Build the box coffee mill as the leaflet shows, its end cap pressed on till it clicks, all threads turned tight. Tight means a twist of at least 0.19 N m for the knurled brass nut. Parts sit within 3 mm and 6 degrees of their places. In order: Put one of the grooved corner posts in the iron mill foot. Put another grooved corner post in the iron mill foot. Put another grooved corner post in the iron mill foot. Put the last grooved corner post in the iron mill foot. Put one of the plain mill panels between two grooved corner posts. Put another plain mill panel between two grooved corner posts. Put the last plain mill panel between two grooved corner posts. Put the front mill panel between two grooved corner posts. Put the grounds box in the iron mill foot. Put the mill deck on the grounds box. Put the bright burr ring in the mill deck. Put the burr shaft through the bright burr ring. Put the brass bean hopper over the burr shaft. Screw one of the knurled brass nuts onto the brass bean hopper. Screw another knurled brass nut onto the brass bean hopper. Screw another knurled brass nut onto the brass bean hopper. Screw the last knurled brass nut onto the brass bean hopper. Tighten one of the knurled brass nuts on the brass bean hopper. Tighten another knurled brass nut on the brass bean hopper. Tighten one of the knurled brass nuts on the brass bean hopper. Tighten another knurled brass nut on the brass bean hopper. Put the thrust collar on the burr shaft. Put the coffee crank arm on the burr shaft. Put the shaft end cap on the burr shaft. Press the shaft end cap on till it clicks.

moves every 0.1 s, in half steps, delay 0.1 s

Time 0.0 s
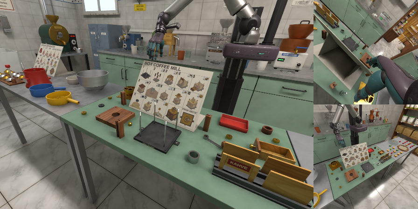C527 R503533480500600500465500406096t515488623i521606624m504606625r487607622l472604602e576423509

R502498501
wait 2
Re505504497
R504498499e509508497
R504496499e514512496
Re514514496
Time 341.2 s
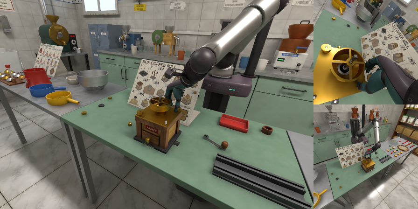C527 R521571393500600500455500589033t521523625i524571625m507571625r490541566l478539559e600470407

R513500531t494508498
R524498524t496499500
R529500520t499494501
R534500505t500493501
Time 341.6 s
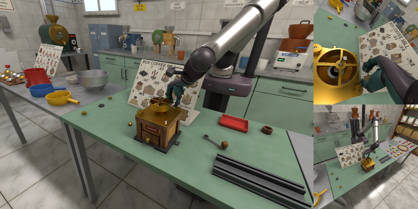C527 R524571397500600500455500589029t515528624i524571625m507571625r490541566l478539559e602468409

R533500488
R524498470
R513498460t500499500
R496498461
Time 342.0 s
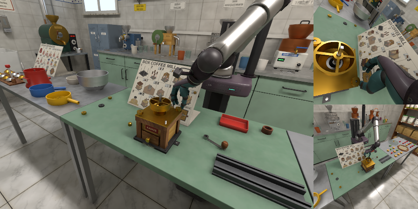C527 R529571393500600500455500589033t515523624i524571625m507571625r490541566l478539559e605469409

R484500465
R481500479
R488500490
hold
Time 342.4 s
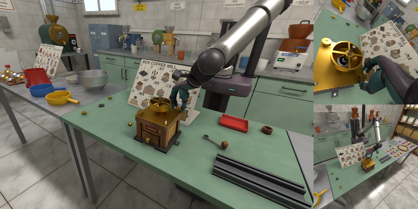C527 R527571388500600500454500589035t514522624i524571625m507571625r490541566l478539559e603471406

Rt501501500
hold
Ri500501500
R501498498t501507499i499498500m500497499
R504496495500494500500t501515497i499494499m499493498r500500497l501500498
R504498493500470500500t502524494i498489498m499489497
R501498498500444500500i499491498r500500497l501500497
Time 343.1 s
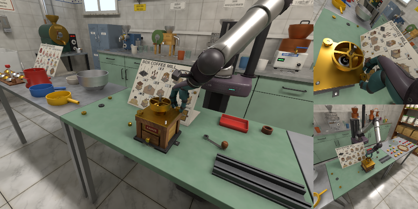C527 R527571387500600500453500588024t515528623i523567625m506567624r490541564l479539558e604471407

R499498504500424500500t500495501i501503501m500504502r500500502l500500502
R498496506500420500500t499492502i501505502m501506503r500500502l500500502
R499496504500442500500t498491502i501506502m501507503
R499498502498468499500t498494501i500502501m501503501r500500501l500500501
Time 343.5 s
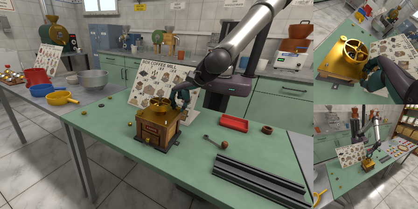C527 R527570387500600500421500561028t516526624i524568626m506568625r490541565l479539559e608464414

Rt499499500m500500499
Rt500502499i500499499m500499499
hold
Rt500507499i500493499m500495500
Rt500505500i500495500
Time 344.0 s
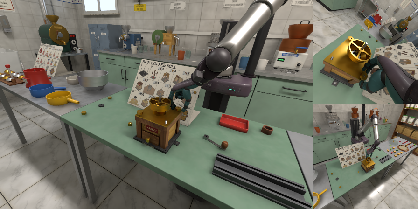C527 R527570387500600500416501554029t515525624i524569625m506569625r490540566l478539560e608463415

Rm500495500
Rt500503500i500496500m500495500
Rt500498500i500495500m500495500
Rt500501500i500499500m500499500
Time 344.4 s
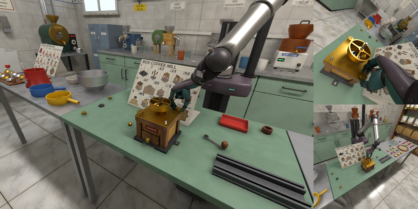C527 R527570387500600500416500554020t515528625i524563626m507563626r490540566l478539560e608463415

Rt501512496i499496498m499496497r500500499l501500499
Rt503525492i498491496m499491495r500500497l501500497
Rt504531488i498486495m499487494
Rm500487494r500500497
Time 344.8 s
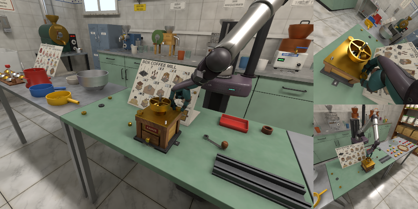C527 R527571386500600500416501554016t515531624i524562625m506562625r490540563l479539557e608463415

R499500504i497485495m500486494r500500497l501500498
Rl501500498
R499500504500506500500i497486495r500500497l500500498
R499500504500528500500r500500497l500500498
R499500504500554500500
